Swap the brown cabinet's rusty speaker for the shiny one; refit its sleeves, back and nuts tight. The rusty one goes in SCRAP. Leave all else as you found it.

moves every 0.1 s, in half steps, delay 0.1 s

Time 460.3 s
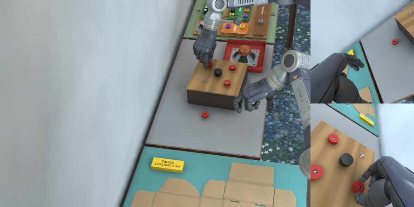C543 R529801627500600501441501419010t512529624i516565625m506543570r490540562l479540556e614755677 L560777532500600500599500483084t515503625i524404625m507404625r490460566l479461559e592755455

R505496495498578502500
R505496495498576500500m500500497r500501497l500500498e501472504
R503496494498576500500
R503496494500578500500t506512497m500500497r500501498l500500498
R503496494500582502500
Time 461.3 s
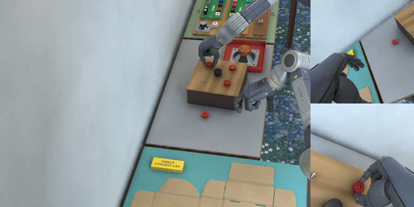C543 R530801628500600500423500564011t513528624i515565625m507544563r490542556l478541551e603745669 L560777532500600500599500483084t515503625i524404625m507404625r490460566l479461559e592755455

R499496494500584500500e445508427
R499494496500556500500t504509498i501491498
R499496496500514502500t501502499i500497499r501500500
R500496498500472502500t500499500i500501500m500499500
R500496500500432500500t500497500i500501500e535488552
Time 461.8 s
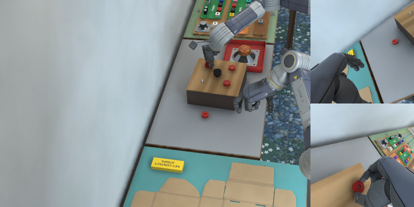C543 R529801627500600500474500597012t514529624i515566625m507545563r490543556l478542551e592747656 L560777532500600500599500483084t515503625i524404625m507404625r490460566l479461559e592755455

R500498500502404500500t500496500i501502500
R502498500500394500500t500496500i501503500e567494575
R504498499500394500500
R504498501500400502500e569504557
R502500502498406502500m500500504r499499502l500499501e559492544
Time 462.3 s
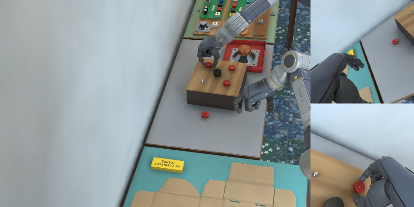C543 R529800627500600501410500544018t513524624i516570625m507544563r491543556l478542551e607745673 L560777532500600500599500483084t515503625i524404625m507404625r490460566l479461559e592755455

R500500500498414500500t501499501i499501500m500500506r499498506l500498505
R500498500500422500500m500500506
R500496502498426502500m500499505r500499504
R500498502498426502500m500500504r500500504l501499502e506532501
R502498502500426500500r500500502l501499503
